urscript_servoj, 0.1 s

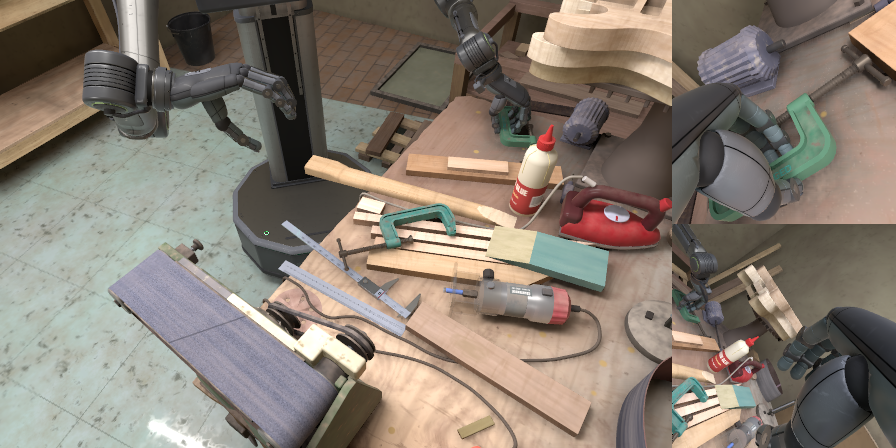R joints 43 12 94 84 -92 -65, 643 -33 1043, 22 58 -79, -31 81 51, 63, tips 18 15 148, 25 96 149, 5 96 149, -15 97 145, -33 98 130. L joints -21 40 119 1 -88 84, 329 591 698, 0 0 -100, -32 -95 0, 19, tips 18 -39 148, 25 -76 149, 5 -76 149, -14 -76 145, -33 -73 129. Torso joints 721. Camera 1290 10 1495, -66 5 -75, 16 99 -7
servoj([0.7491, 0.2109, 1.6471, 1.4692, -1.6037, -1.1344]) # right
rq_move(115) # right
set_thumb([0.018, 0.015, 0.148]) # right
set_index([0.025, 0.096, 0.149]) # right
set_middle([0.005, 0.096, 0.149]) # right
set_ring([-0.015, 0.097, 0.145]) # right
set_little([-0.033, 0.098, 0.130]) # right
servoj([-0.3723, 0.7036, 2.0801, 0.0259, -1.5298, 1.4592]) # left
rq_move(212) # left
set_thumb([0.018, -0.039, 0.148]) # left
set_index([0.025, -0.076, 0.149]) # left
set_middle([0.005, -0.076, 0.149]) # left
set_ring([-0.014, -0.076, 0.145]) # left
set_little([-0.033, -0.073, 0.129]) # left
set_torso([0.721])

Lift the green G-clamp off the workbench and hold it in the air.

servoj([0.7509, 0.1966, 1.6321, 1.4553, -1.6015, -1.1758]) # right
rq_move(116) # right
set_thumb([0.018, 0.016, 0.148]) # right
set_index([0.025, 0.097, 0.149]) # right
set_ring([-0.015, 0.096, 0.145]) # right
servoj([-0.4049, 0.7495, 2.1434, 0.0410, -1.5255, 1.4899]) # left
rq_move(246) # left
set_thumb([0.021, -0.070, 0.136]) # left
set_index([0.025, -0.061, 0.144]) # left
set_middle([0.005, -0.068, 0.146]) # left
set_ring([-0.014, -0.072, 0.144]) # left
